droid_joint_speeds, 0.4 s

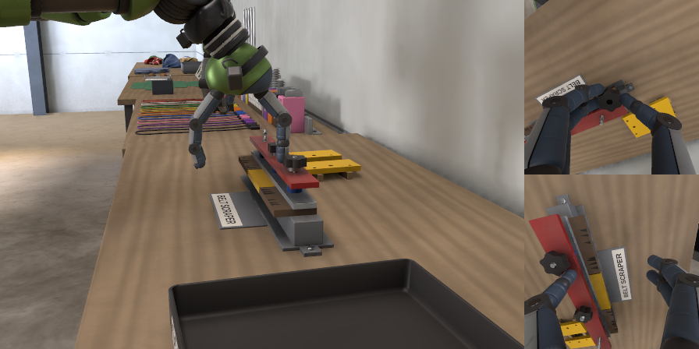R joints -21 -16 109 -20 -57 -147, 409 -127 109, 1 1 -100, -99 10 -1, 100, tips 0 -59 145, 12 58 147, -12 58 147. L joints -28 -7 107 -40 -95 -100, 413 128 148, 0 0 -100, 53 85 0, 23, tips 0 20 144, 12 -19 145, -12 -22 146. Torso joints 834. Base. Camera 305 -893 280, 17 95 -25, 98 -17 -1

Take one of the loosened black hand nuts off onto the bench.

[0.21, 0.13, -0.10, 0.15, 0.03, -0.25, 0.22, 0.000, -0.001, 0.001, 0.000, 0.000, 0.000, 0.000, 0.000, 0.000, 0.16, -0.41, 0.22, 0.18, 0.66, -0.55, 0.94, 0.000, 0.000, 0.000, 0.000, 0.000, 0.000, 0.000, 0.000, 0.000, 0.000, -0.001, -0.002, -0.007]
